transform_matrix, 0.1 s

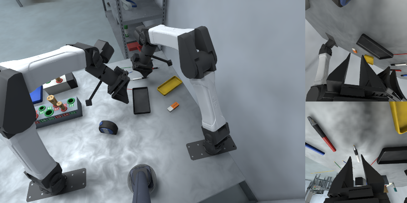R 495 -114 37, 8 38 -92, -100 0 -8, 28. L 303 7 102, -26 -66 -70, 94 1 -35, 31. Camera -90 -16 634, 55 -13 -82, -23 -97 0
right matrix: 0.028 -0.996 0.080 0.495 -0.924 0.004 0.383 -0.114 -0.382 -0.084 -0.921 0.037; gripper: 0.028
left matrix: -0.240 0.935 -0.261 0.303 0.751 0.009 -0.661 0.007 -0.615 -0.354 -0.704 0.102; gripper: 0.031

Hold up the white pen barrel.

right matrix: 0.023 -0.999 0.048 0.495 -0.925 -0.003 0.381 -0.114 -0.380 -0.053 -0.923 0.021
